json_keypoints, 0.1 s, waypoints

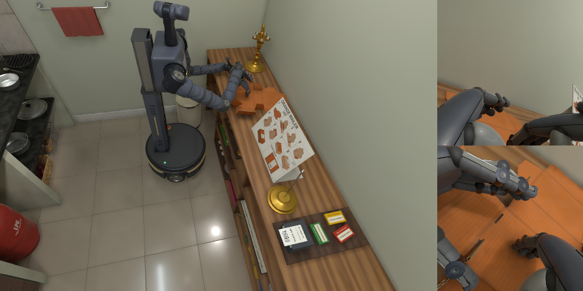R 505 88 35, -32 5 -95, 95 1 -32, 96, tips 15 -16 121, 21 110 122, 4 109 123, -13 111 120, -28 108 100. L 537 146 92, 6 -98 -16, -96 -1 -29, 96, tips 17 12 123, 21 -105 125, 4 -105 125, -12 -106 121, -28 -103 103. Base. Camera 189 -1262 1186, 9 59 -80, 100 -6 7
{"right": {"points": [542.8, 82.2, 148.6, 449.8, 87.9, 53.4, 559.8, 89.0, 16.6], "thumb": [15.2, -16.3, 120.8], "index": [21.0, 109.6, 122.1], "middle": [4.0, 108.9, 122.8], "ring": [-12.7, 110.6, 119.7], "little": [-28.0, 108.4, 99.5]}, "left": {"points": [529.8, 263.8, 111.7, 481.7, 145.0, 75.1, 592.7, 146.3, 108.8], "thumb": [16.8, 11.6, 123.2], "index": [21.0, -104.9, 124.5], "middle": [4.1, -105.3, 125.4], "ring": [-12.5, -105.9, 121.4], "little": [-27.7, -102.8, 103.1]}, "base": [0.0, 0.0, 0.000]}

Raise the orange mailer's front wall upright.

{"right": {"points": [540.7, 82.3, 135.6, 447.5, 87.9, 40.5, 557.4, 88.8, 3.5], "thumb": [15.3, -16.4, 120.8], "index": [20.9, 109.6, 122.3], "middle": [4.2, 110.3, 123.2], "ring": [-12.6, 110.4, 118.9], "little": [-28.6, 107.8, 99.3]}, "left": {"points": [530.7, 263.7, 103.7, 483.7, 145.2, 65.5, 592.9, 146.1, 100.7], "thumb": [-1.2, 11.1, 120.1], "index": [21.0, -105.4, 124.3], "middle": [4.2, -105.3, 124.8], "ring": [-12.5, -105.7, 121.4], "little": [-27.7, -103.5, 102.1]}, "base": [0.3, 0.0, 0.000]}
